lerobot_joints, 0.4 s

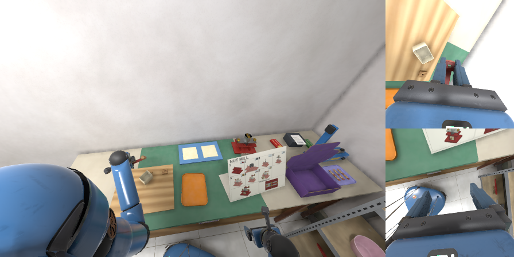R joints 0 -33 142 0 -85 156, 317 -214 1039, 41 -1 -91, 38 -91 18, 94. L joints 44 3 116 0 -91 -89, 410 534 1063, 35 33 -88, 62 62 48, 22. Torso joints 832. Base. Camera 108 28 1765, 70 23 -67, 31 -95 0
{"right_j1.pos": -0.4, "right_j2.pos": -32.7, "right_j3.pos": 142.3, "right_j4.pos": -0.4, "right_j5.pos": -85.5, "right_j6.pos": 155.6, "right_grip.pos": 100, "left_j1.pos": 43.9, "left_j2.pos": 3.0, "left_j3.pos": 116.3, "left_j4.pos": 0.5, "left_j5.pos": -90.6, "left_j6.pos": -88.9, "left_grip.pos": 23, "t1.pos": 832.1, "forward.pos": 0.0, "left.pos": 0.0, "turn_left.pos": 0.0}

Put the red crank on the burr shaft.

{"right_j1.pos": 0.3, "right_j2.pos": -32.5, "right_j3.pos": 142.1, "right_j4.pos": 0.0, "right_j5.pos": -85.5, "right_j6.pos": 155.0, "right_grip.pos": 100, "left_j1.pos": 43.5, "left_j2.pos": 3.0, "left_j3.pos": 116.4, "left_j4.pos": 0.2, "left_j5.pos": -90.7, "left_j6.pos": -88.6, "left_grip.pos": 0, "t1.pos": 832.2, "forward.pos": 31.2, "left.pos": -32.0, "turn_left.pos": -3.9}
